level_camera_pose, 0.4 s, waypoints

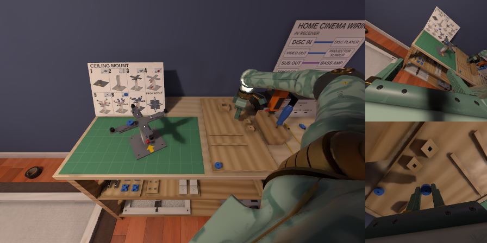R 299 474 567, 0 100 2, -52 1 -85, 26. L -421 216 -150, 1 49 87, 93 -32 17, 110. Base. Head -40 43. Camera 533, 0 68 74, 100 0 0
R575619392500600502448501415026 L395554213501549587593468517110 B500500500 E500500

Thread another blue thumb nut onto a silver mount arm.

R560608386502598520481521404000 L395554212501548587593468517110
